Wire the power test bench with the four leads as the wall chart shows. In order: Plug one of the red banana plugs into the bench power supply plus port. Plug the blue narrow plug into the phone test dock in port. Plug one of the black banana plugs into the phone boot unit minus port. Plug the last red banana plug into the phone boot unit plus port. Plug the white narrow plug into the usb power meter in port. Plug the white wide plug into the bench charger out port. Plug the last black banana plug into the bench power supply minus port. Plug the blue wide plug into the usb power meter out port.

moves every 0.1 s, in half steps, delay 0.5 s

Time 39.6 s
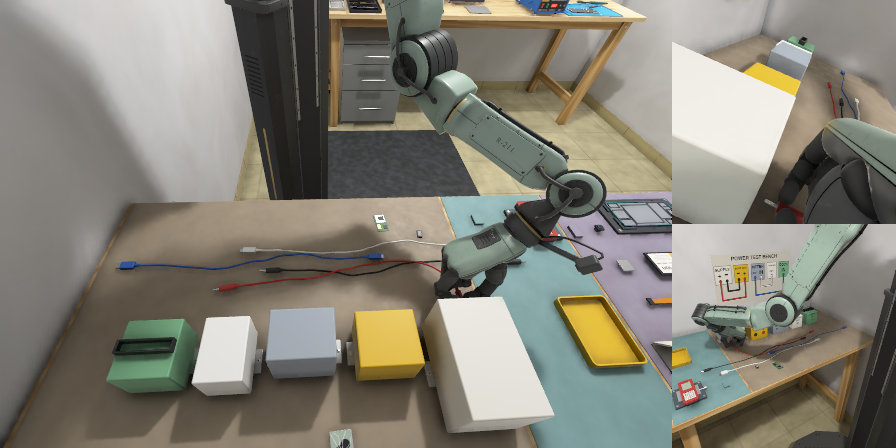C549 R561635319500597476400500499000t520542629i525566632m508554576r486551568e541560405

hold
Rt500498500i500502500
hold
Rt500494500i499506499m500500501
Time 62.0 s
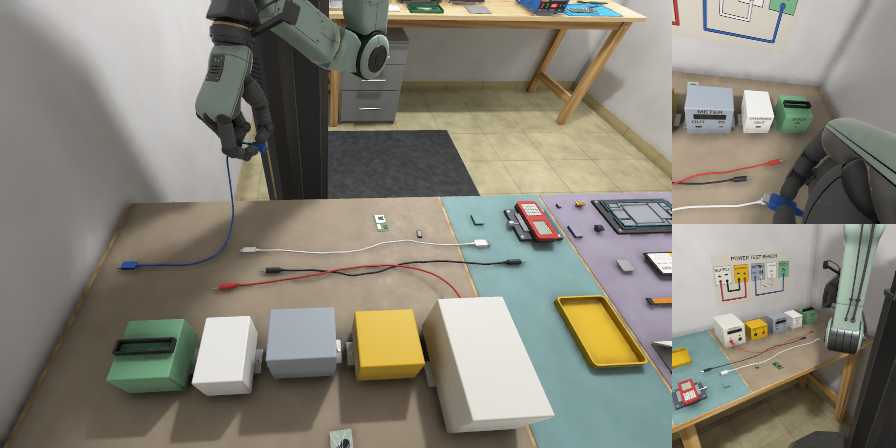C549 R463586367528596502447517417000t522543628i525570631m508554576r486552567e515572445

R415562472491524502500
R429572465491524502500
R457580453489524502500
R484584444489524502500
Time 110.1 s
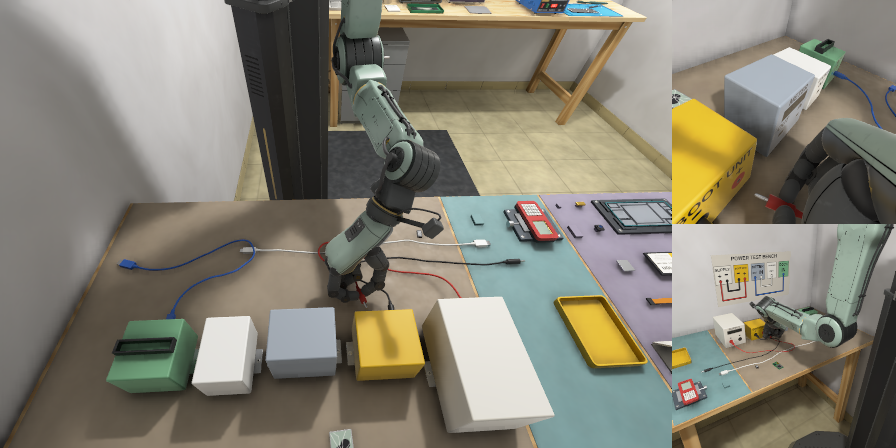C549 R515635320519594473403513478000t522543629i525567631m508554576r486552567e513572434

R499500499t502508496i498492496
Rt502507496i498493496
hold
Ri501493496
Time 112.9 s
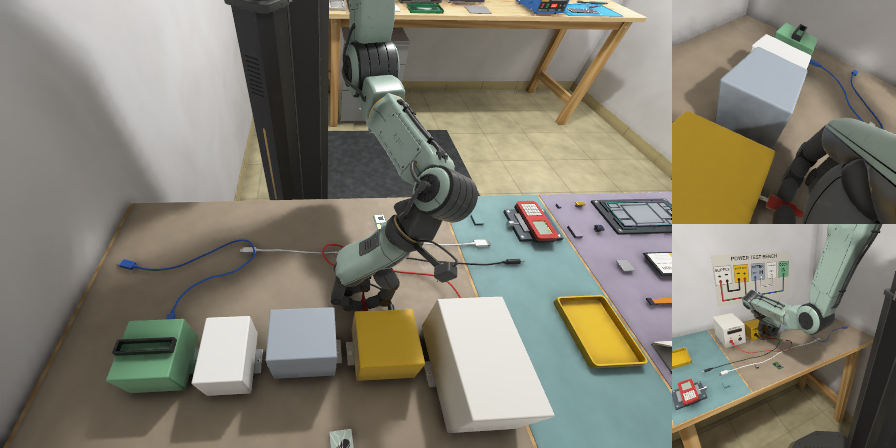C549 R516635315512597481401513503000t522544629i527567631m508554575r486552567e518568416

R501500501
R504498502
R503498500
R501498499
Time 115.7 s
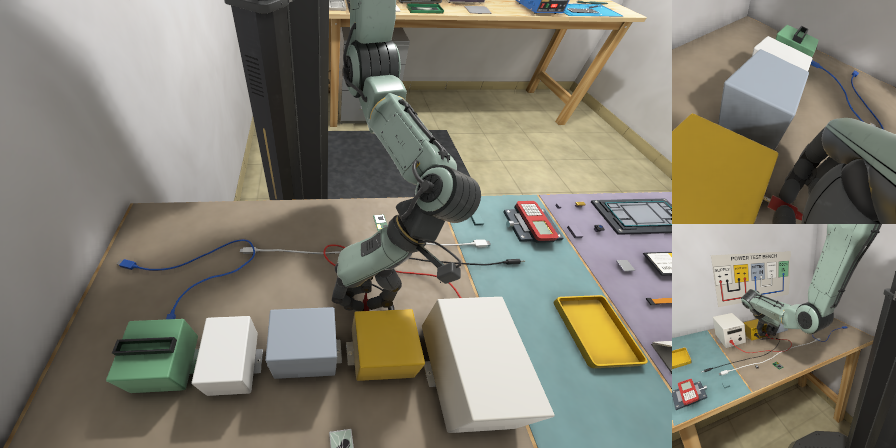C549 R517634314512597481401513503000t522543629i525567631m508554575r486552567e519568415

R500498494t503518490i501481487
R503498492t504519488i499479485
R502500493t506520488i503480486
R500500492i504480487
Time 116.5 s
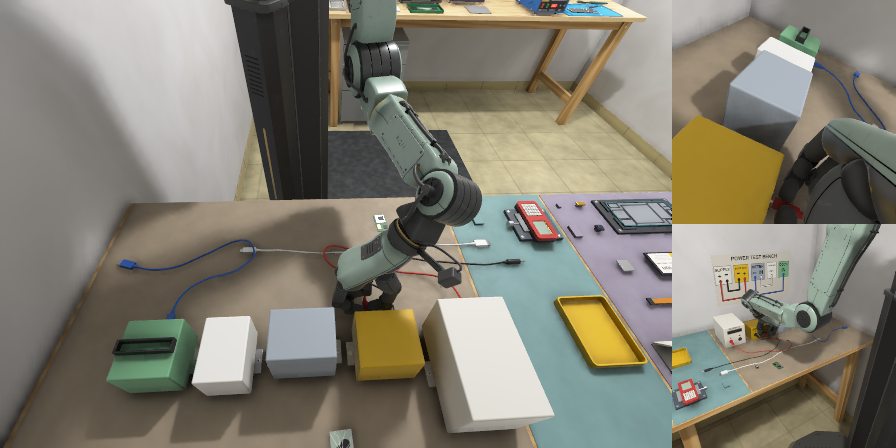C549 R517635313512597481401513503000t521544628i525567631m508554575r486552567e519568414

R502500487
R502500487
R502500485
R502498482
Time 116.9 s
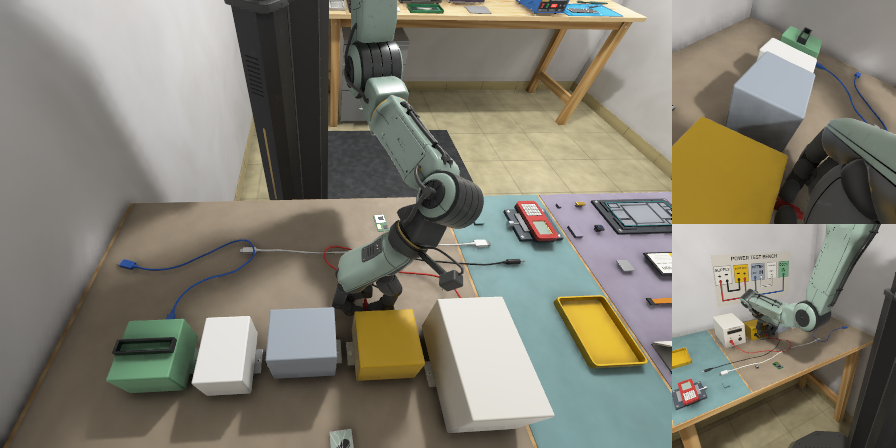C549 R517635312512597481401513503000t520544628i524567631m508554575r486552567e519567412

R502500485
R502500487
Rt508519489
hold
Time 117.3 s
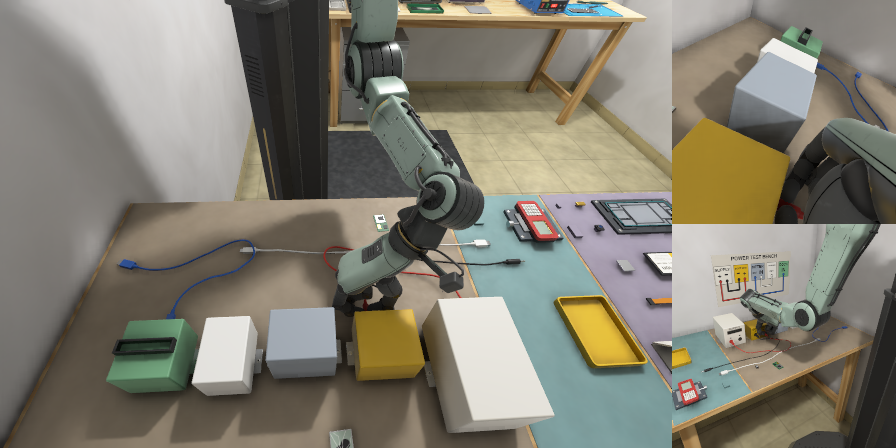C549 R517635311512597481401513503000t520545628i524567632m508554575r486552567e519567412

hold
R502498490
R502498493t505519489
R503498497
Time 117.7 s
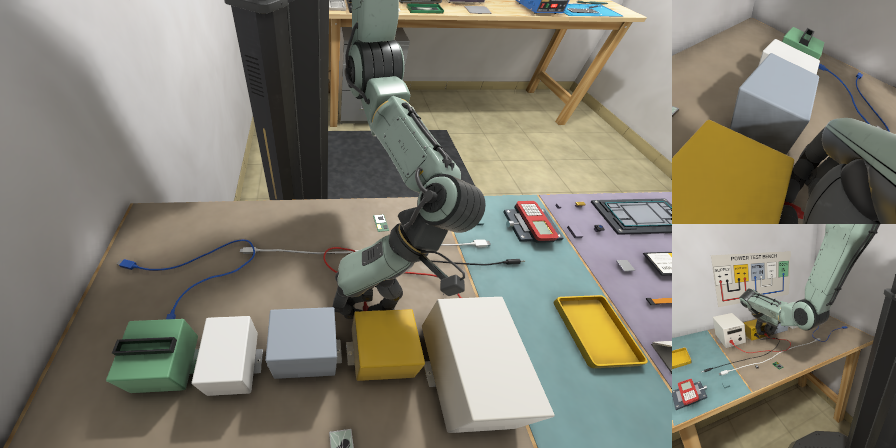C549 R517635310512597481401513503000t520545628i524567632m508554575r486552567e520566411

R503498500
R501500501
hold
hold
R501500499
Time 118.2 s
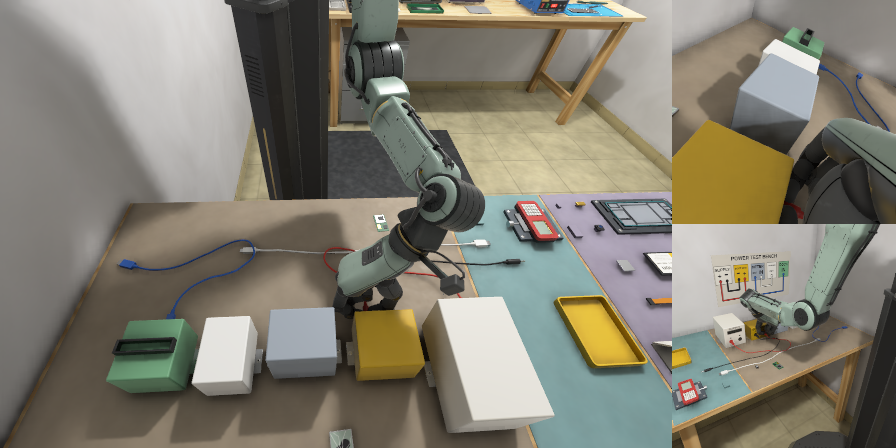C549 R517635310512597481401513503000t520544628i524567632m508554575r486552567e520567411

R503500494t504515492i504484490
Rt501505498i501494497
Rt500499500i500500501
R503500497i500501500
Rt501498500
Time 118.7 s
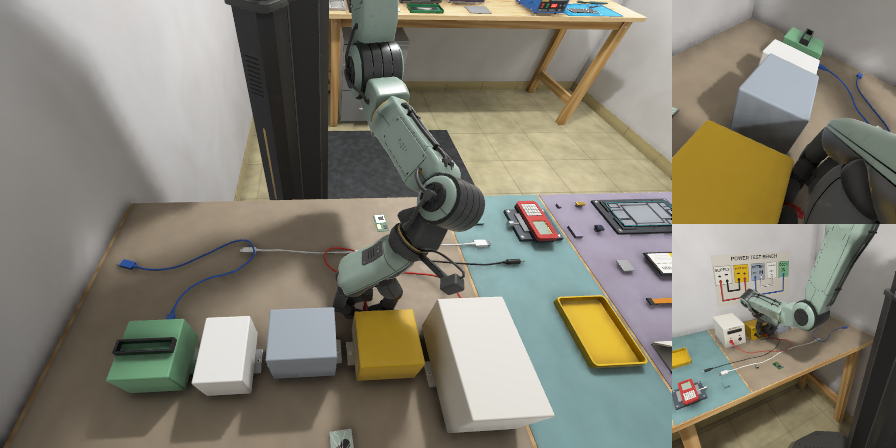C549 R517635310512597480401513503000t520545628i524567632m508554575r486552567e519567411

Ri500501499
Rt500496500i500502499
Rt500494500i499507499m500499504r500499504
Rt501494500i499508499m500499507r500499506
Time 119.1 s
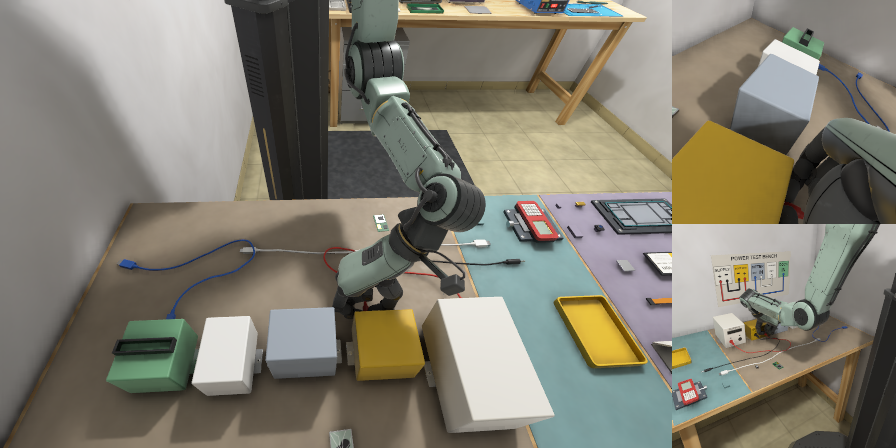C549 R517634310512597481401513503000t519544628i524568632m508554575r486552567e520567411

Rt502497500i500505499m500500507r500499506
Ri500500499m500500507r500499506
R498496507i500498500m500500507r500499506
R500490511r500499505
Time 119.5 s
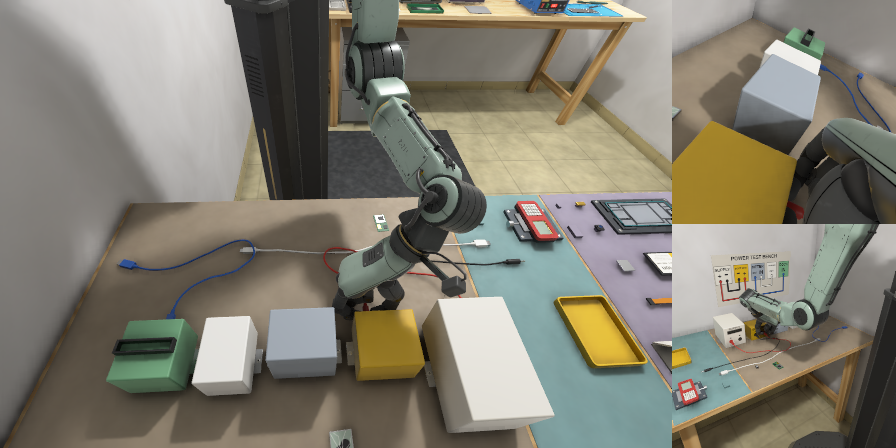C549 R517635310512597481401513503001t520542628i524571632m508554575r486552567e520567411

R499486525r500499503
R497486544m500500501
R496490561499504499500t500498501i500501500
R496494572499510499500m500500501
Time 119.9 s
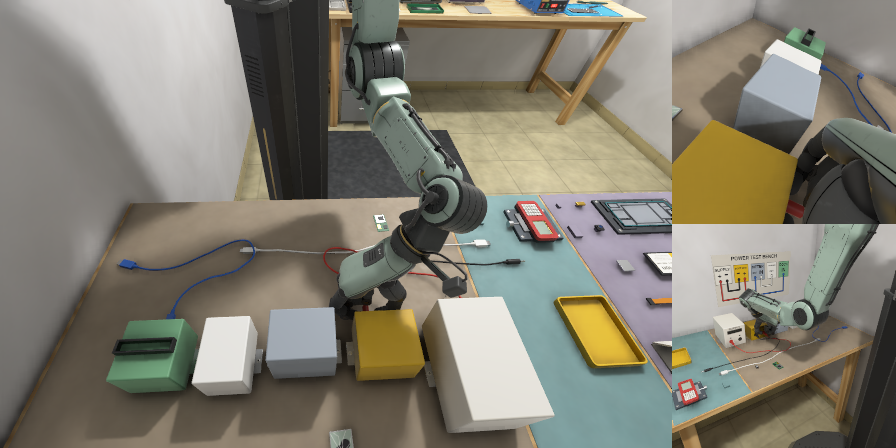C549 R517635310512597481401513503009t521537628i524577630m508553584r487550574e520566410

R494498579499518499500t500499500i500501500
R494500579500528497500
R494500579499536496500
R491502579499540496500
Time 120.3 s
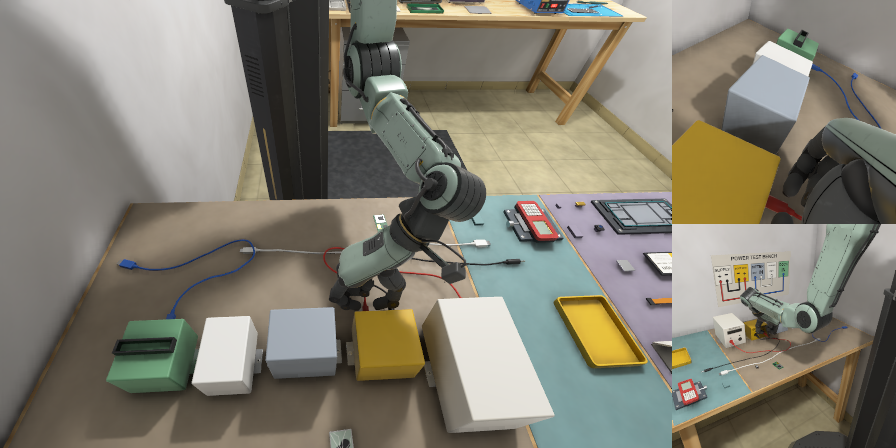C549 R517632315512597481401513503009t522537628i523576631m508553589r487549580e519568416

R487502577499538496500
R480500576500538497500
R467502568499538499500
R454502559497538497500
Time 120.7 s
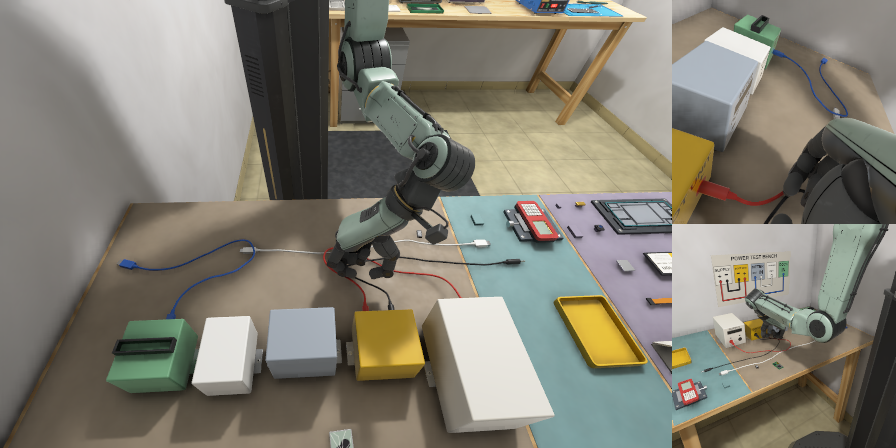C549 R516630330511597478402514516010t522535629i523577631m508553590r487548580e516571428

R440502544497540497500
R431500528497540497500
R426500511499538499500
R425500498497538500500
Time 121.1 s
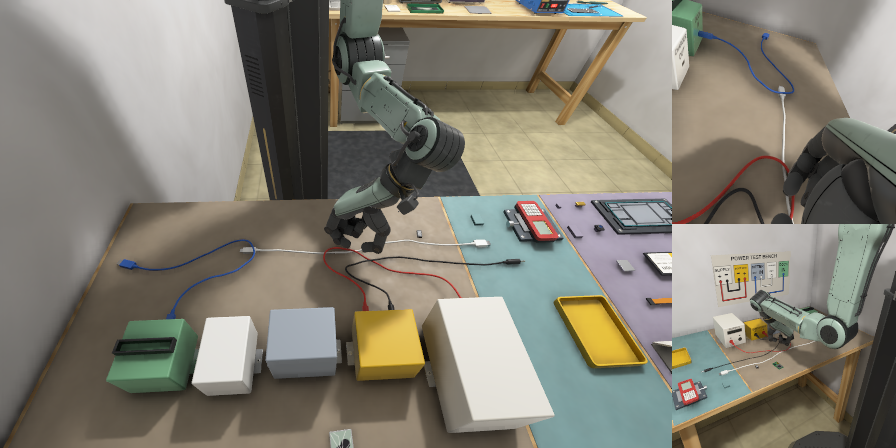C549 R513630347506596473412518543010t522535628i523577631m508553590r487548580e513572438

R425500490496538501500
R426500487496538501500
R426500484497538500500
R424500483497538500500
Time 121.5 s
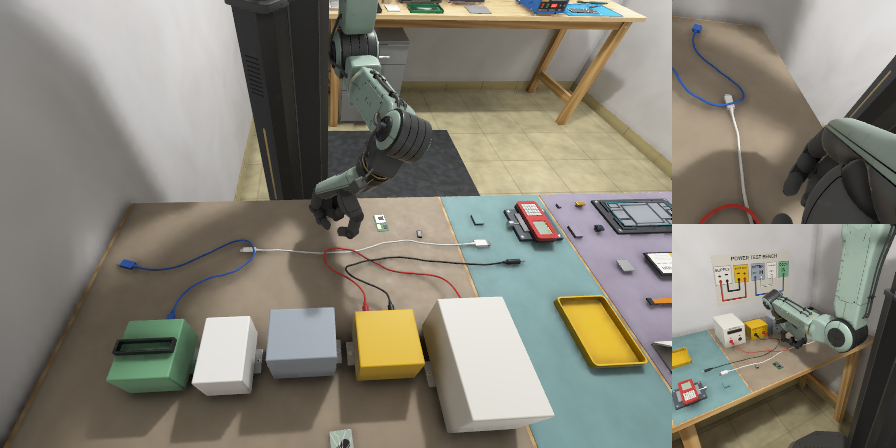C549 R500630356500595470428521567010t522535628i523577631m508553590r487548580e511572444

R430500483497538503500
R438500486497538503500
R451500491497532503500
R468498494497524503500
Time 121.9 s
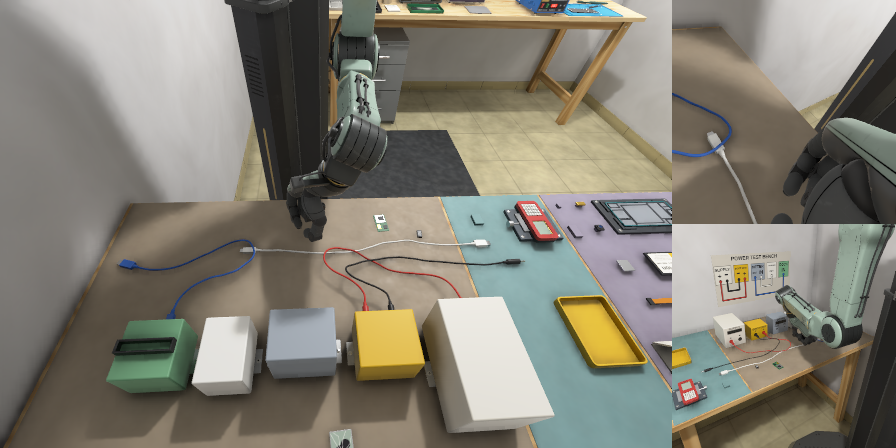C549 R483630354492595468450524583010t522535628i523577631m508553590r487548580e511572438

R483498499499514501500
R494500503
hold
hold
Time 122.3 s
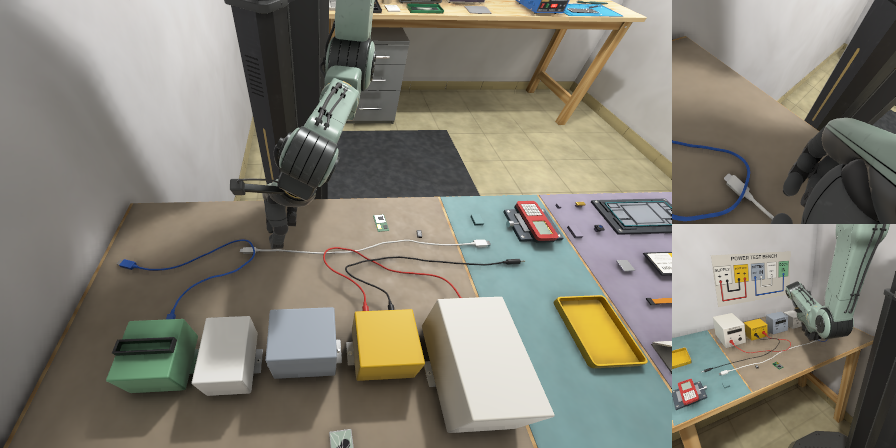C549 R468630350483594470476526594010t522535628i523577631m508553590r487548580e508571426

hold
hold
R500502500
hold
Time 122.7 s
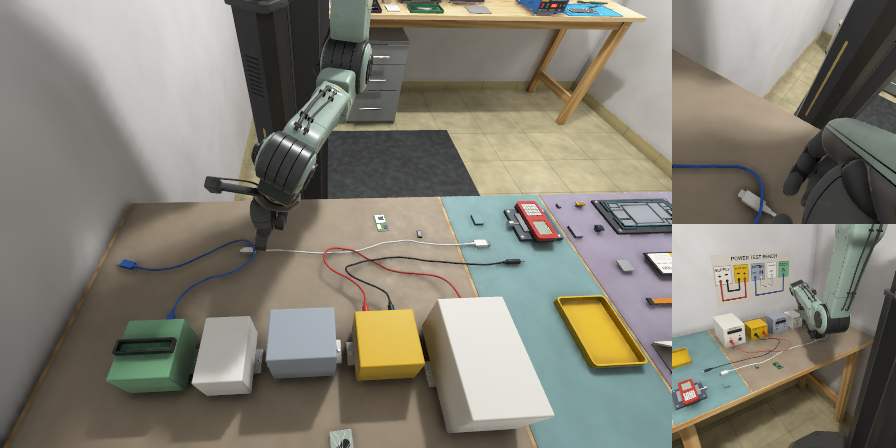C549 R463629349479593471488527596010t522535628i523577631m508553590r487548580e506570422

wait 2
R500524503511502500500
R499548501524502502500
R500550500530502503500
R500540500530502503500
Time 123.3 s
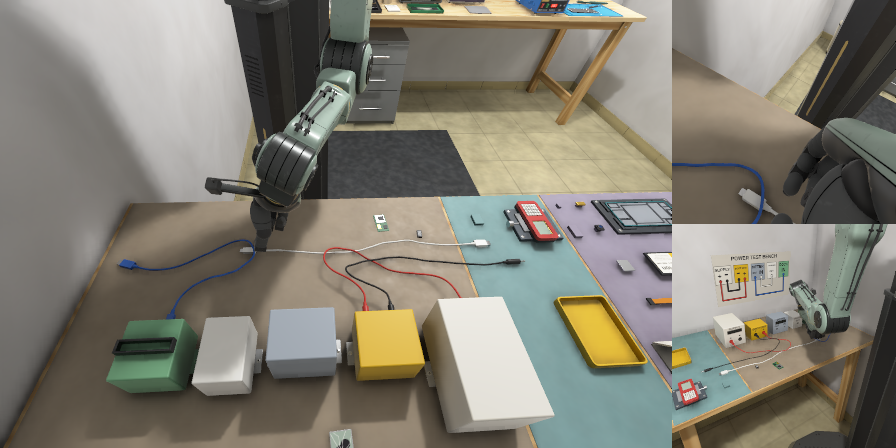C549 R463630348479593471487526596010t522535628i523577631m508553590r487548580e506570422

R497530503524502502500
R494514505511502500500
R488502505503504500500
R483500505500504500500
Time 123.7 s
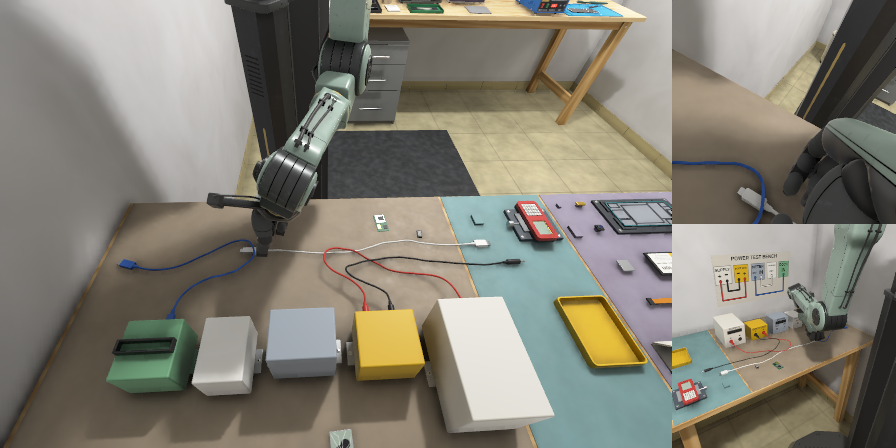C549 R463635349478595480488518598010t522535628i523577631m508553590r487548580e505568417

R479500501499504499500
R479500501500504500500
R483500502500504500500
R487500504
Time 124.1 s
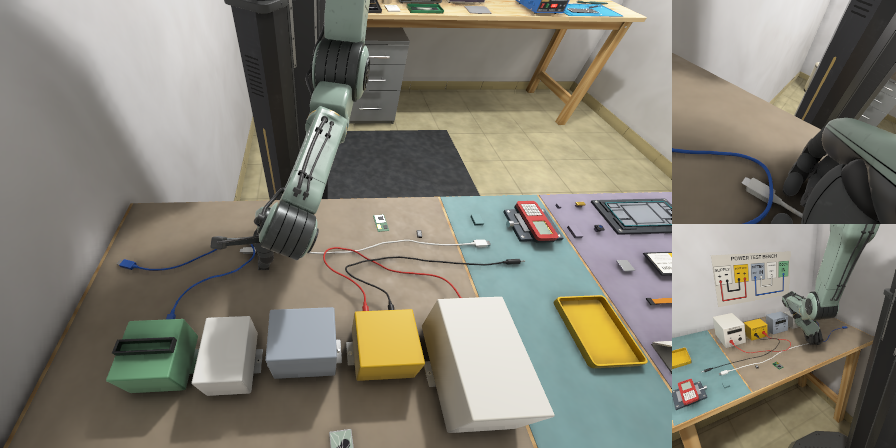C549 R462642349476597497489500599010t522536628i524577631m508553590r487548580e503564405

R491500502
R494502503
hold
R500502503t501499501
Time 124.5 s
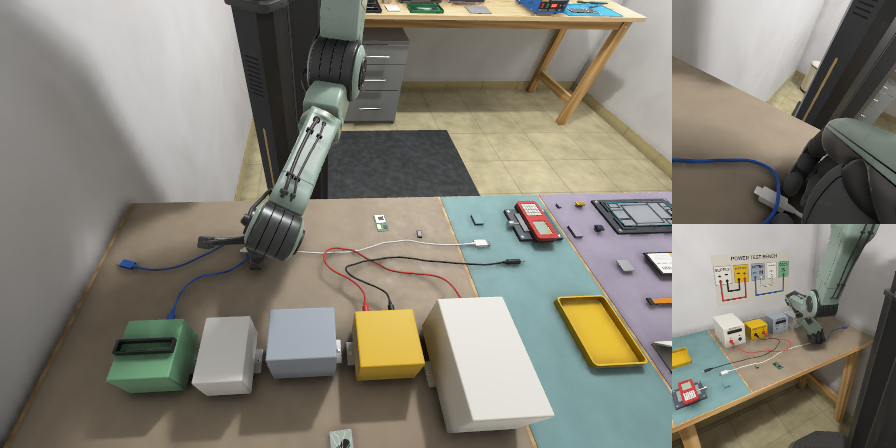C549 R458642349476597498493500600010t522536628i524577631m508553590r487548580e501563403

hold
Ri500501500
hold
Rt500502501i500498500
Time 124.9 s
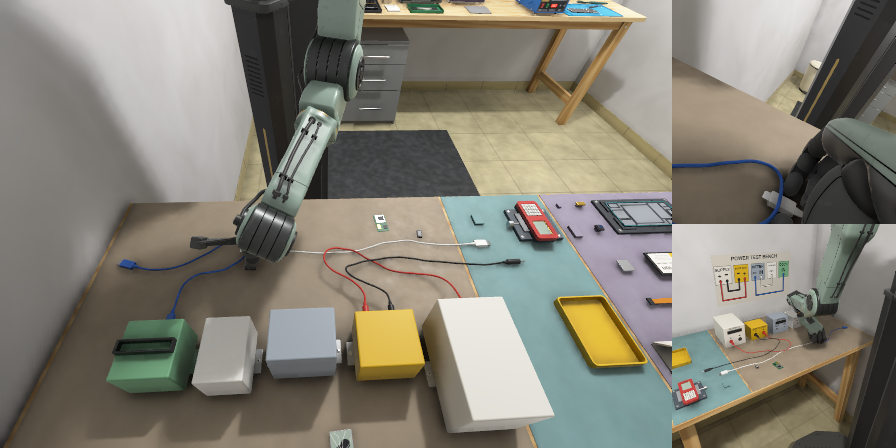C549 R456642349476597498494500600010t522536628i524577630m508553590r487548580e500563402

R498504504t500504500i500495500
hold
R500504506i500495500
Ri501495500
hold
Rt500502500i501495500
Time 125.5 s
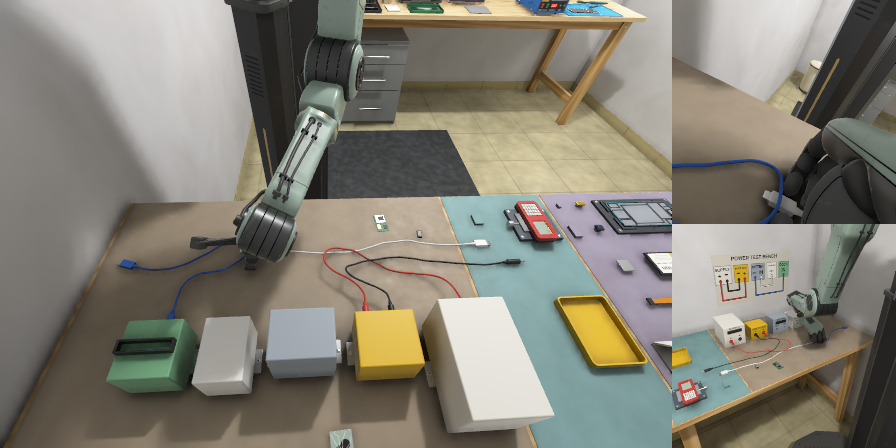C549 R456642349476597498494500600009t522537628i524577630m508553590r487548580e500563402

Rt500503500i500495500
Rt500499500i500499499
Rt500504499i500496498m500500498r500500498
Rt501508497i502493496m500499496r500500496
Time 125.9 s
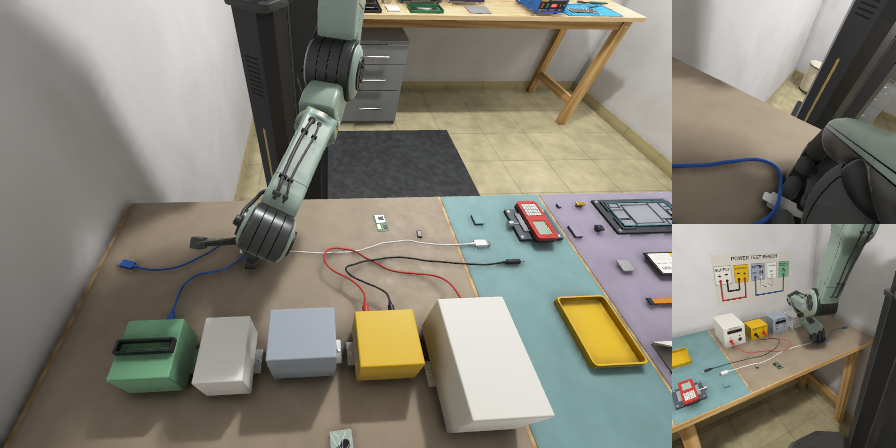C549 R456642349476597498494500600003t522539628i524571630m508553590r487548580e500563402

Rt501509497i502491496
Rm500500496r500500496
Rm500500496r500500497
Rm500500496r500500497
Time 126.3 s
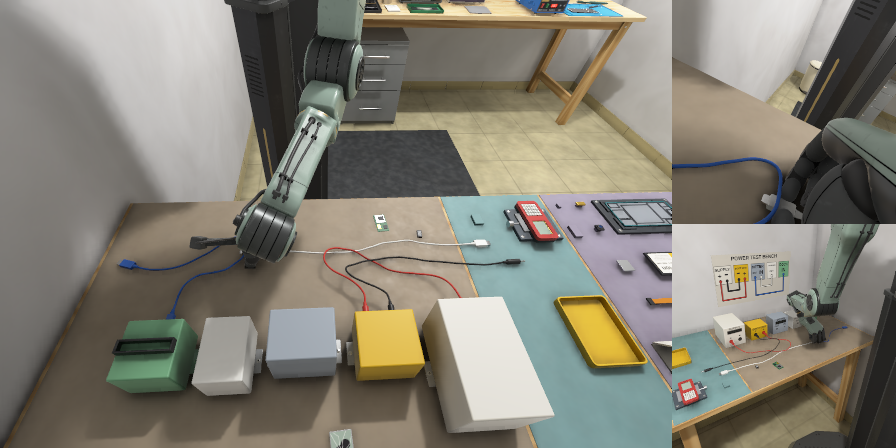C549 R456642349476597498494500600002t522540628i524569630m508553590r487548580e500563402

Rm500500496r500501497
hold
Rm500500496r500501497
R504502504
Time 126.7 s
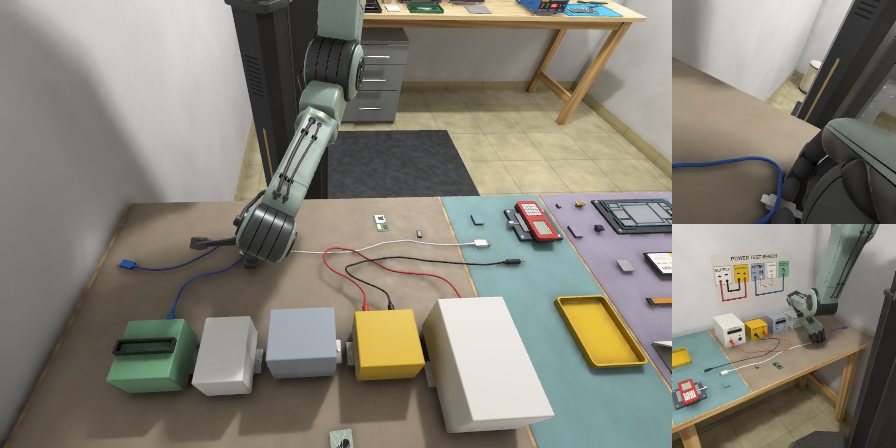C549 R456642349476597498494500600000t523541628i525568630m508552584r487549574e500563402

R510500505500498500500m500501497r500501497
R517498506500492500500
R522498507500488500500t501507498i501493497m500502499r500502498
R528498507499486501500t500504499i500495498m500501499
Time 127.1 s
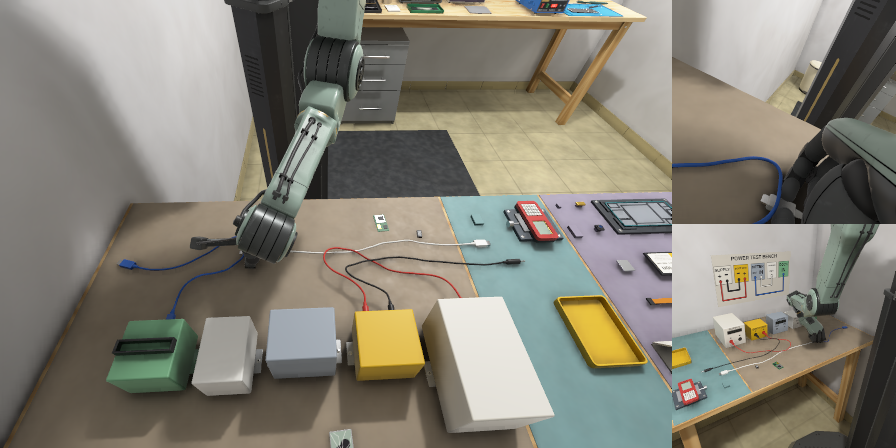C549 R456642349476597498494500600000t523541628i525568630m508552580r487549571e500563402

R529496505499482501500r500501500
R531494507500480500500m500500501r500500501
R527492505500480500500
R515492505500482500500
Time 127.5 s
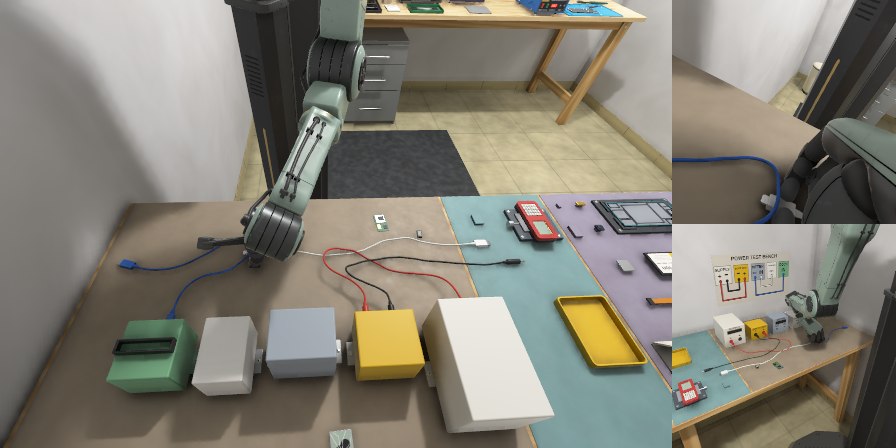C549 R459641349476597498490500599001t522541628i525568631m508553576r487551568e501564403

R506488503500482500500
R501482504499474501500
R501476504497466503500
R503474506498464504500t501505498
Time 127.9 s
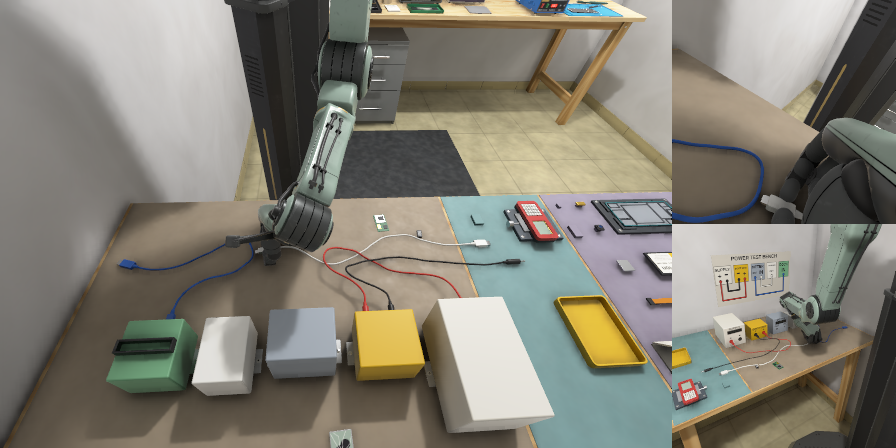C549 R466640350476597494476500597001t522541628i524568631m508554576r487552568e505566409

R503472506498464504500t501506498i501494497
R501474501497464503500i502493496m500500499
R503476497497464503500t501507497i502492496
R505480493497464503500t501508496i502491495r500500499
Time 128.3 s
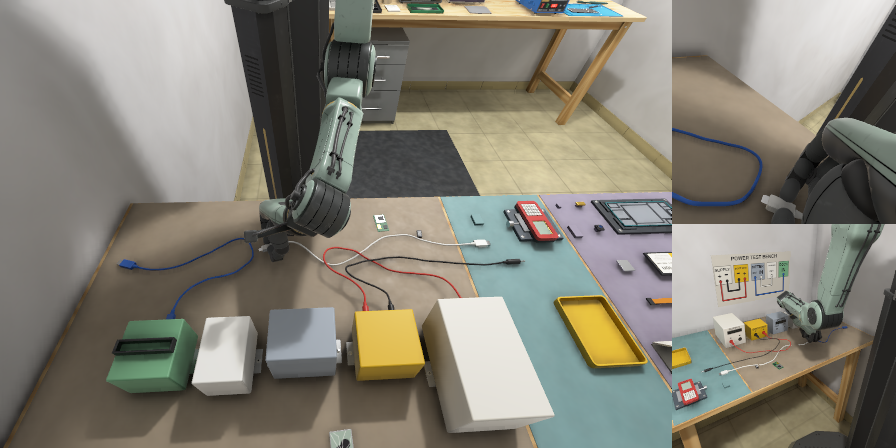C549 R467637350477597489459500591001t522541628i524568631m508554577r487552568e508568415

R506482489497464503500
R508486485497464503500t501506497i501493496
R508490482497464503500t501505498i500494497
R506494480496464504500t501506498i500493496
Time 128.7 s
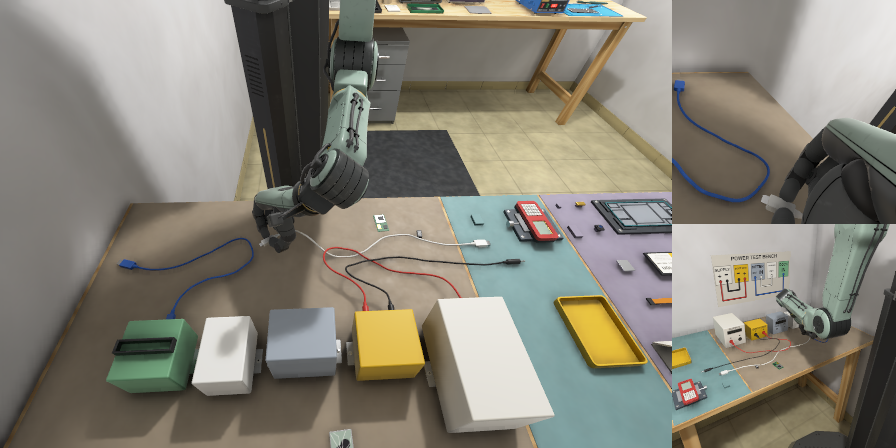C549 R468630349479596482435501576001t522541628i525568631m508554576r487552568e510571426

R508496479494464503500t501507497i501492496
R508500479496464501500t501508497
R508502479496464501500
R507504478496464501500
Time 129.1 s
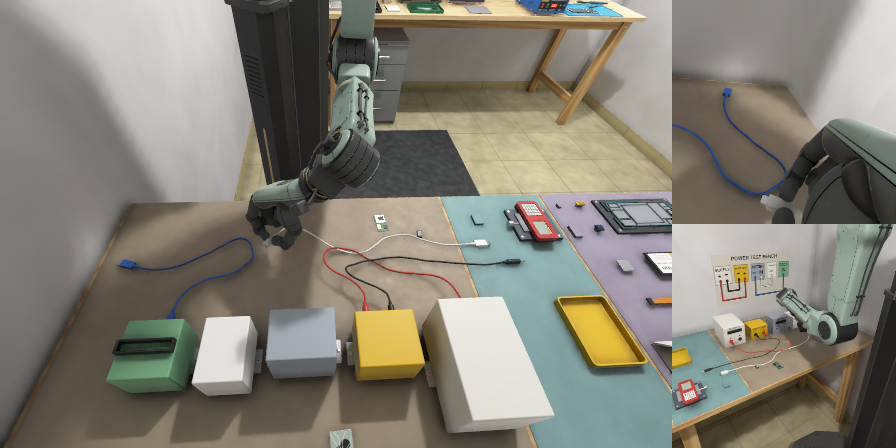C549 R470627345484596475417500556001t522541628i525568631m508554576r487552567e511572434

R507504478494464500500t501509496i501491495
R505506479494464500500
R505508479494464500500i502491495
R504512480494464500500
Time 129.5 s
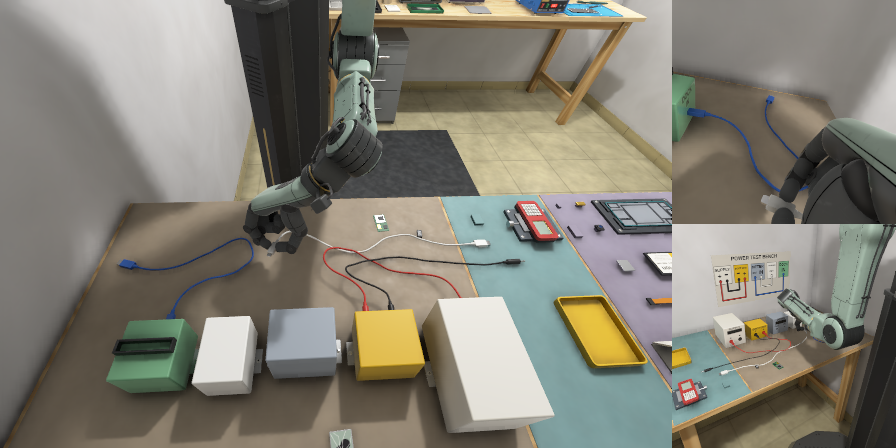C549 R472626340490595470405500531001t522541628i525568631m508554576r487552567e511572440

R502516482496464498500
R501520483496464498500
R499522487494464500500
R498522491494464500500
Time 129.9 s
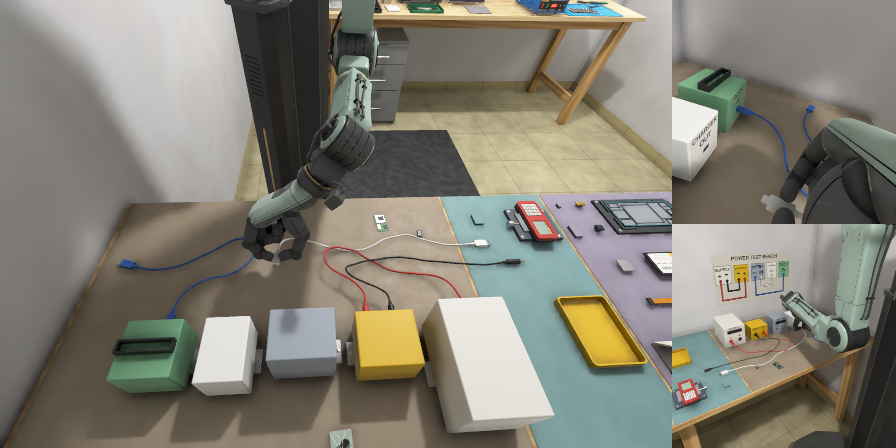C549 R474627334499594465400500503001t522541628i524568631m508554576r487552567e512572445

R497518494496468498500
R497512497496476498500
R497508500497486500500
R497504500
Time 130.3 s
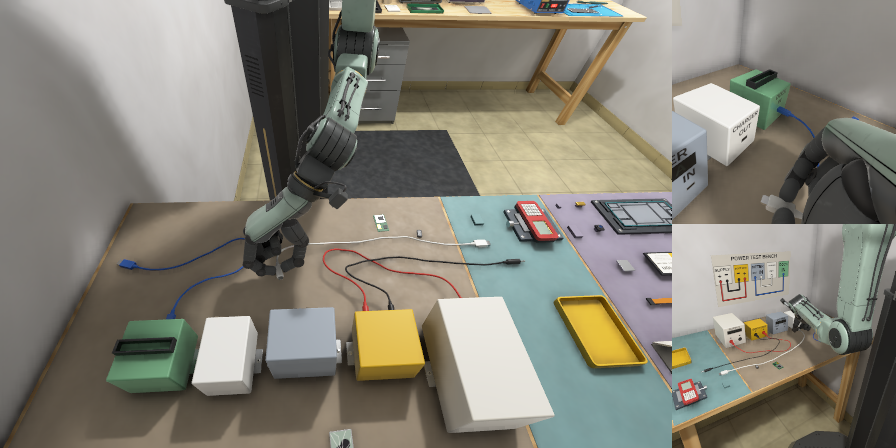C549 R475630329509593465403500476001t522541628i525568631m508554576r487552567e512572448

R499502501499498499500t501507498i501492496
Rt501504498i501495497
Rt501504499
Rr500500501
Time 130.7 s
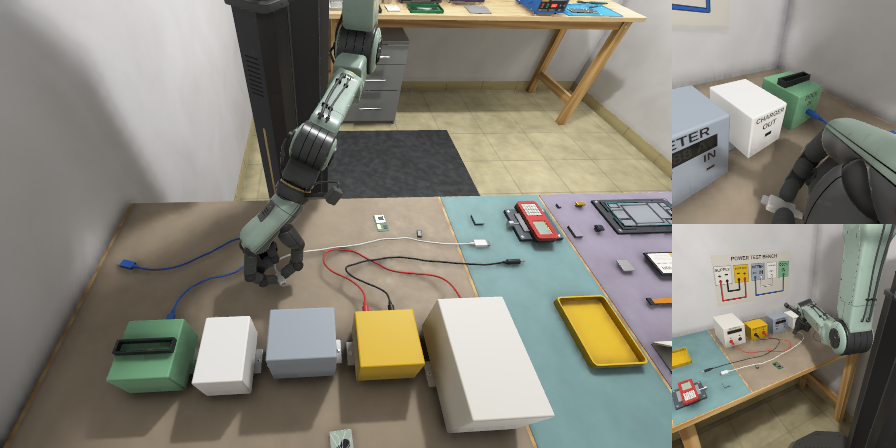C549 R475633327517592465411500455001t522541628i525568631m508554576r487552567e513572450

Rm500500501
Ri500496498
hold
hold
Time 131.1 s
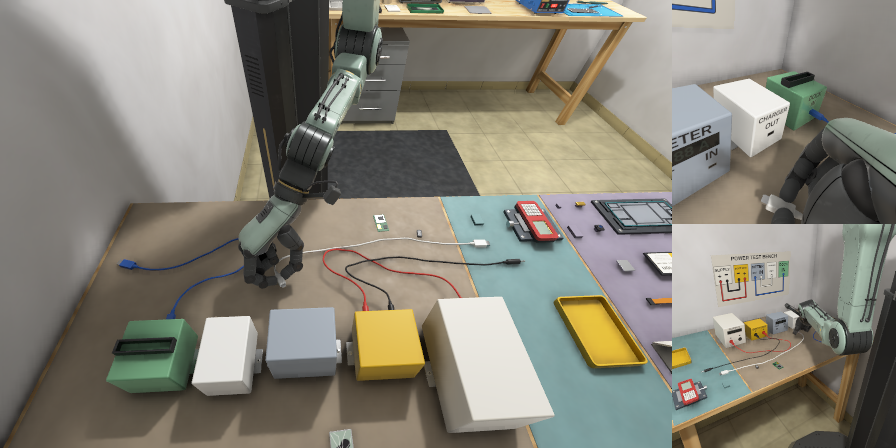C549 R475634327518592465411500454001t522541628i525568631m508554576r487552567e514572450

hold
hold
hold
hold
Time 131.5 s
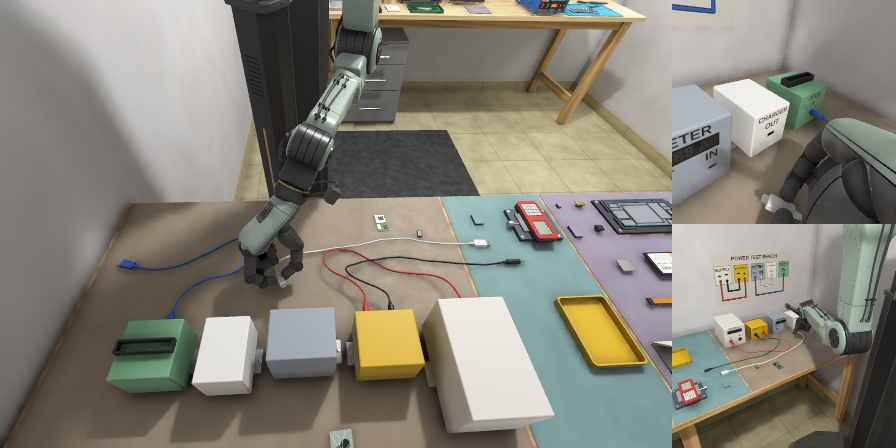C549 R475634327518592465411500454001t523540629i524568631m508554577r487552568e514572450

hold
R503500497501506501500t500507497i501494497
R506502492506512503500
R512502484510522505500t501508497i502492496m500500499
R517504477513530505500t501509496i502491495
R518502472513534505500t501510495i502489494
R518502472513534505500t502512494i502488493r500500499
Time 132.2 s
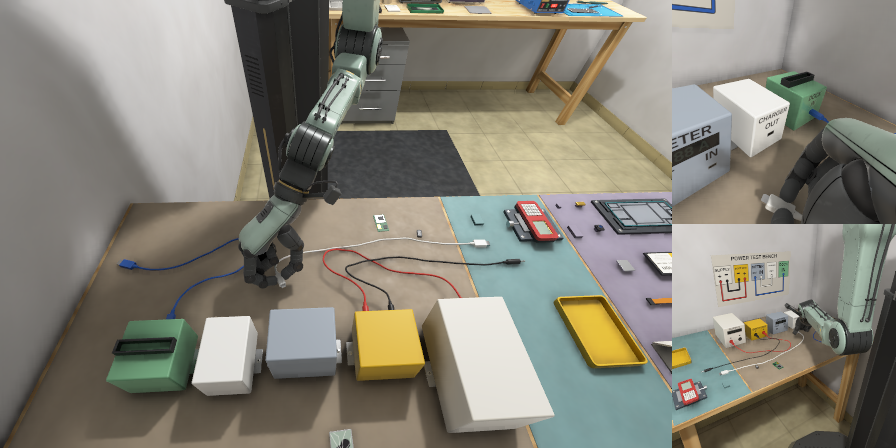C549 R475634327518592465411500454001t523540629i524568631m508554577r487552568e514572450

R517502471514534503500t502513493i502487492
R517502471515532502500t502515493i503485491
R511500474513524502500
R506500480508516500500
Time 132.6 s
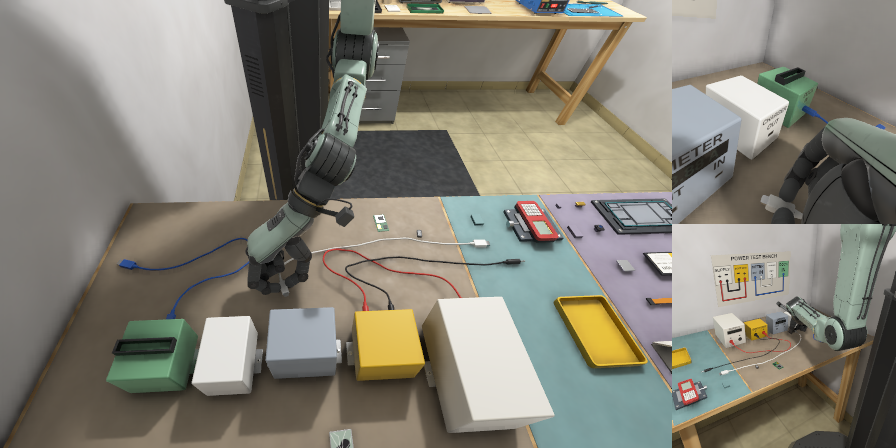C549 R478634322509595469404500472001t522541629i525568631m508554576r487552568e511572443

R502500490504508499500
R499498496t502511495i502489494
Rt501506497i501493496
hold
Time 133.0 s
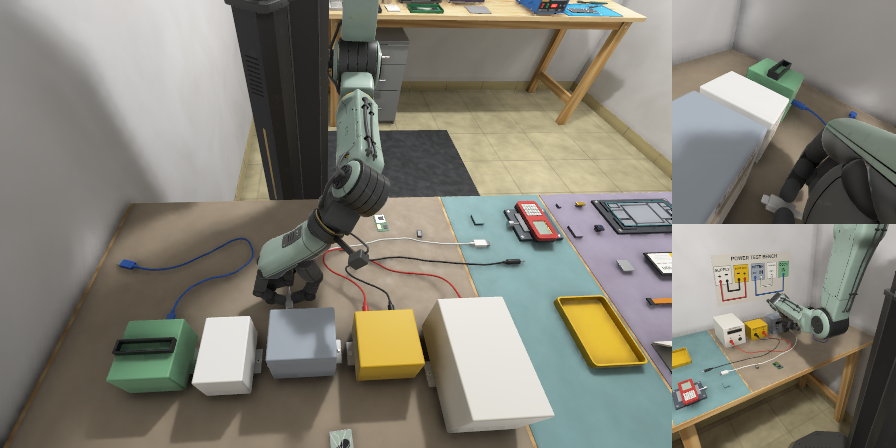C549 R481635316499597478400498496001t522541629i524568631m508554576r487552567e511570425

hold
R500502500500500503500
R500502497500500506500
R502502496
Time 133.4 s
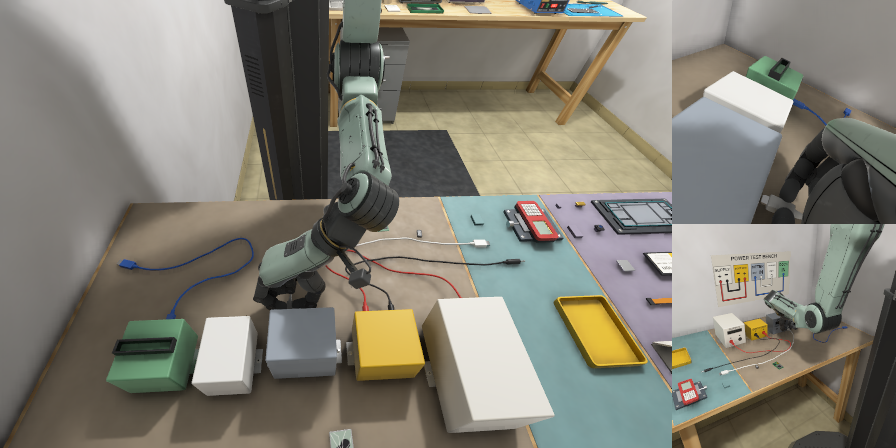C549 R481634313498598480400498501001t522541629i524568631m508554576r487552567e512569417

R502502496
R500500494
R499498496
R500500497
